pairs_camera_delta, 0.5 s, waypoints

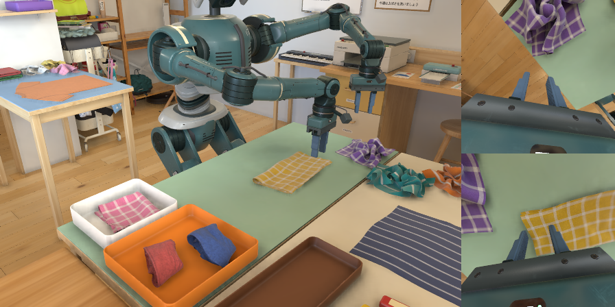R 282 -9 1247, -3 92 40, -63 29 -72, 43. L 468 -156 1373, 0 91 42, -100 -3 7, 35. Base. Camera 565, -1 -91 -42

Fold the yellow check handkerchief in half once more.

R: position x=+3 y=+1 z=+5 rotation rx=+0.0 ry=+1.4 rz=+0.5 | L: position x=+3 y=-2 z=+4 rotation rx=+0.0 ry=+0.1 rz=+0.0 | base forward=+0 left=+0 turn_left=+0.0
